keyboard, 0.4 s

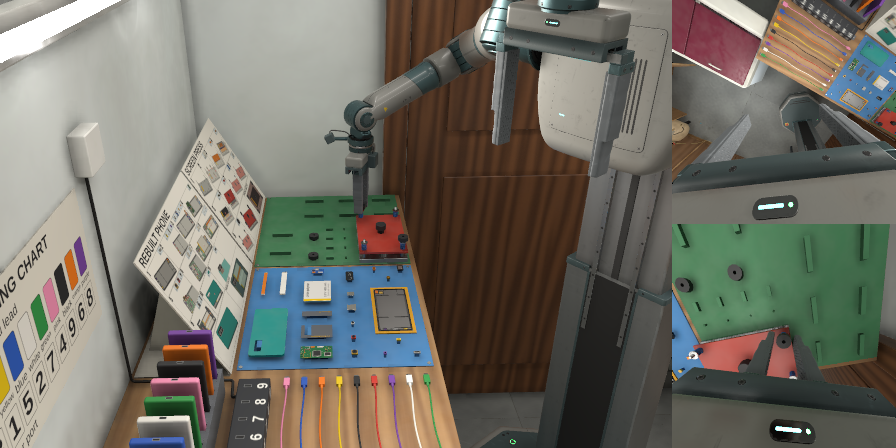R 58 775 1609, 1 100 -1, 33 0 95, 36. L 253 281 736, 0 100 0, -62 0 79, 128. Base. Camera 843, -1 46 89, 100 2 0

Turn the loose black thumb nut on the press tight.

R> s1 e35 x14
